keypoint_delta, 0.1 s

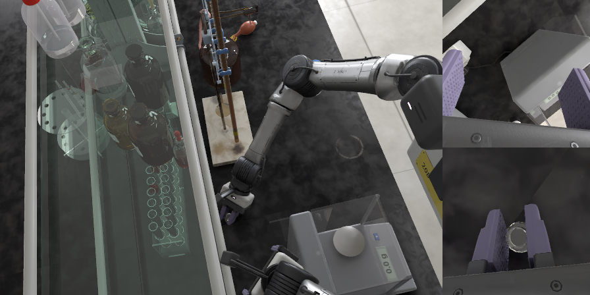R -124 1341 456, -41 69 -60, -83 0 56, 19. L -7 917 187, -23 92 33, 60 -13 79, 94. Camera 1372, -10 88 46, 99 11 0

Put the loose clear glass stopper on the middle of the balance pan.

R500499500485500510515500490 L500500500
